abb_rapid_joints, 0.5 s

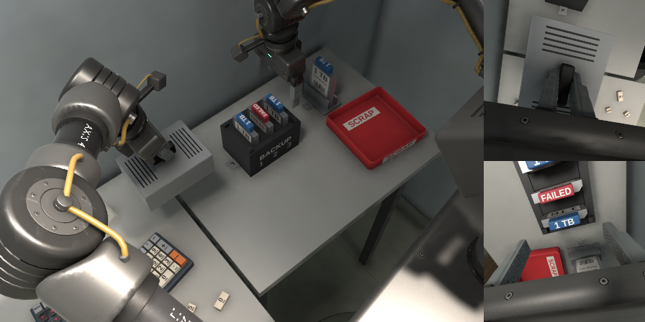R joints 123 21 -128 96 -62 28 83, 556 -213 181, -1 0 -100, 98 -19 -1, 98. L joints 124 14 -127 86 -41 43 75, 582 79 231, -5 -34 -94, -99 15 0, 15. Torso joints 673. Camera 102 324 968, 40 -37 -84, -72 -69 -5
T_ROB_R: MoveAbsJ [122.8,21.2,-127.6,96.3,-62.3,27.9,82.6], vmax, fine, tool0;
T_ROB_R: g_MoveTo 98.0;
T_ROB_L: MoveAbsJ [123.9,14.0,-127.5,85.7,-40.8,42.6,74.8], vmax, fine, tool0;
T_ROB_L: g_MoveTo 15.1;
Set_torso [673.3];

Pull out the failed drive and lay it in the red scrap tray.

T_ROB_R: MoveAbsJ [121.8,20.9,-126.1,95.7,-63.7,27.0,80.6], vmax, fine, tool0;
T_ROB_L: MoveAbsJ [123.9,14.0,-127.3,85.5,-41.1,42.7,74.6], vmax, fine, tool0;
T_ROB_L: g_MoveTo 0.0;
